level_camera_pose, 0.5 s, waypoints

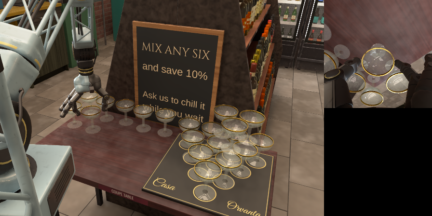R -314 623 1118, 0 100 0, -93 0 -36, 94, tips 0 -61 176, 30 122 159, 0 56 178, -30 123 159. Base. Camera 721, 1 48 88, 100 -2 0
R422656530500600500407500464094t500500500i500500500m500500500r500500500 B500500500

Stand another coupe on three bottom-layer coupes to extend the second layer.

R421657530500600500407500464091t500503499i500502498m500498500r500502498
